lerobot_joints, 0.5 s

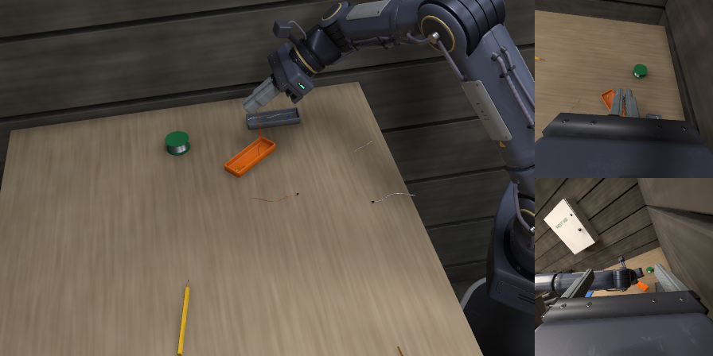R joints -7 -3 0 112 80 42 96, 465 -68 351, 58 81 -7, 73 -55 -41, 110. L joints -24 40 -6 87 101 -59 105, 629 207 120, 57 56 -60, 70 -72 0, 4. Torso joints 381. Camera 3 1052 903, 43 -60 -68, -84 -54 -5
{"right_j1.pos": -7.2, "right_j2.pos": -3.2, "right_j3.pos": 0.3, "right_j4.pos": 111.9, "right_j5.pos": 80.4, "right_j6.pos": 41.8, "right_j7.pos": 96.1, "right_grip.pos": 100, "left_j1.pos": -23.6, "left_j2.pos": 39.6, "left_j3.pos": -6.4, "left_j4.pos": 87.2, "left_j5.pos": 100.7, "left_j6.pos": -59.5, "left_j7.pos": 105.1, "left_grip.pos": 3, "t1.pos": 380.8}

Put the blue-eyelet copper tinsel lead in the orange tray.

{"right_j1.pos": -7.2, "right_j2.pos": -3.2, "right_j3.pos": 0.3, "right_j4.pos": 111.8, "right_j5.pos": 80.3, "right_j6.pos": 41.8, "right_j7.pos": 96.2, "right_grip.pos": 100, "left_j1.pos": -24.4, "left_j2.pos": 40.6, "left_j3.pos": -8.1, "left_j4.pos": 87.1, "left_j5.pos": 100.8, "left_j6.pos": -57.8, "left_j7.pos": 105.8, "left_grip.pos": 0, "t1.pos": 380.6}
